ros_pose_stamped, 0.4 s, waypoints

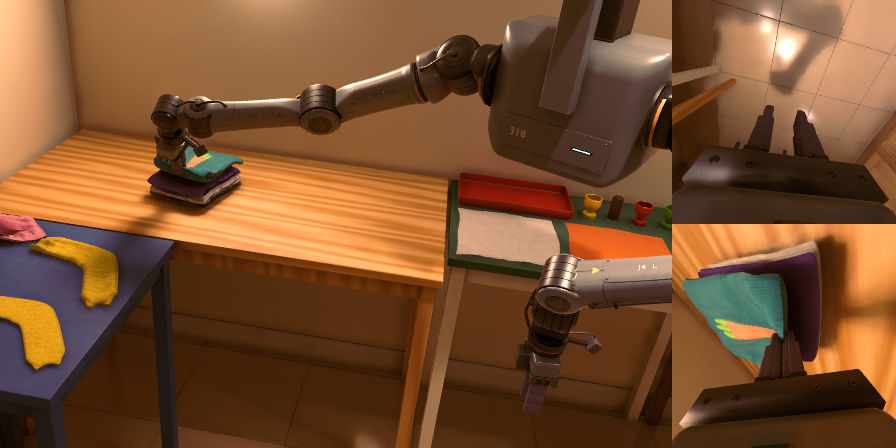R 317 -877 898, -36 -31 -88, 86 26 -44, 6. L 330 160 771, 0 0 -100, 84 54 0, 30. Base. Camera 1336 425 1628, -70 -53 -47, -63 77 7
right_pose: {position: {x: 0.3172, y: -0.8767, z: 0.8984}, orientation: {x: -0.559, y: -0.792, z: 0.238, w: 0.056}}
right_gripper: {position: 0.0062}
left_pose: {position: {x: 0.3299, y: 0.1597, z: 0.7711}, orientation: {x: 0.481, y: 0.877, z: 0.001, w: 0.001}}
left_gripper: {position: 0.0300}
base: {forward: 0.0000, left: 0.0000, turn_left: 0.000}

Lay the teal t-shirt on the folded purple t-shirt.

right_pose: {position: {x: 0.3210, y: -0.8758, z: 0.8973}, orientation: {x: -0.559, y: -0.792, z: 0.238, w: 0.056}}
right_gripper: {position: 0.0063}
left_pose: {position: {x: 0.3301, y: 0.1598, z: 0.7711}, orientation: {x: 0.481, y: 0.877, z: 0.001, w: 0.001}}
